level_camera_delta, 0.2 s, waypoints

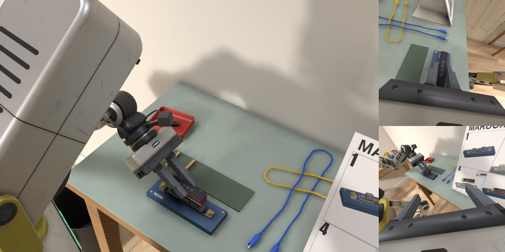R 148 560 204, -14 41 90, 99 0 15, 110. L -30 696 553, 63 61 -48, -61 0 -79, 19. Base. Camera 759, -2 69 73, 100 3 0

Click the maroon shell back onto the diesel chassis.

R500500500 L501515501500500500492 B500500500
